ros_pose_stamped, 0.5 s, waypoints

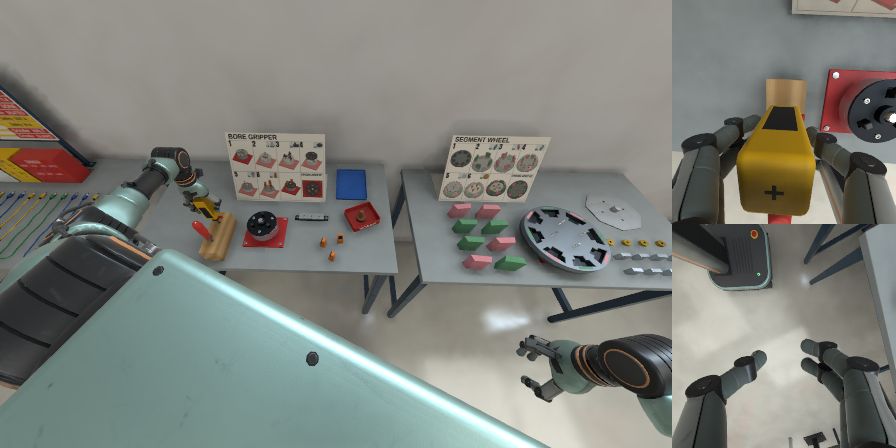R 317 -360 222, 0 1 -100, 100 0 0, 37, tips 0 -28 145, 12 26 147, -12 26 147. L 375 684 165, 0 3 -100, 39 -92 -3, 46, tips 0 31 145, 12 -33 147, -12 -32 146. Base. Camera 116 31 830, 50 24 -83, 43 -90 0
right_pose: {position: {x: 0.3170, y: -0.3600, z: 0.2216}, orientation: {x: -0.708, y: -0.706, z: -0.003, w: 0.001}}
right_gripper: {position: 0.0370}
right_thumb: {thumb_x: 0.0000, thumb_y: -0.0278, thumb_z: 0.1454}
right_index: {index_x: 0.0115, index_y: 0.0262, index_z: 0.1466}
right_middle: {middle_x: -0.0115, middle_y: 0.0263, middle_z: 0.1467}
left_pose: {position: {x: 0.3751, y: 0.6836, z: 0.1648}, orientation: {x: -0.979, y: -0.201, z: -0.004, w: 0.016}}
left_gripper: {position: 0.0459}
left_thumb: {thumb_x: 0.0000, thumb_y: 0.0306, thumb_z: 0.1450}
left_index: {index_x: 0.0115, index_y: -0.0325, index_z: 0.1468}
left_middle: {middle_x: -0.0115, middle_y: -0.0322, middle_z: 0.1465}
base: {forward: 0.0000, left: 0.0000, turn_left: 0.000}

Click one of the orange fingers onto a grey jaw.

right_pose: {position: {x: 0.3168, y: -0.3600, z: 0.2217}, orientation: {x: -0.708, y: -0.706, z: -0.003, w: 0.001}}
right_gripper: {position: 0.0364}
right_thumb: {thumb_x: 0.0000, thumb_y: -0.0271, thumb_z: 0.1453}
right_index: {index_x: 0.0115, index_y: 0.0255, index_z: 0.1465}
right_middle: {middle_x: -0.0115, middle_y: 0.0259, middle_z: 0.1467}
left_pose: {position: {x: 0.3768, y: 0.6773, z: 0.2418}, orientation: {x: -0.984, y: -0.180, z: -0.005, w: 0.018}}
left_gripper: {position: 0.0580}
left_thumb: {thumb_x: 0.0000, thumb_y: 0.0378, thumb_z: 0.1449}
left_index: {index_x: 0.0115, index_y: -0.0375, index_z: 0.1468}
left_middle: {middle_x: -0.0115, middle_y: -0.0372, middle_z: 0.1465}
base: {forward: 0.0000, left: 0.0001, turn_left: 0.000}
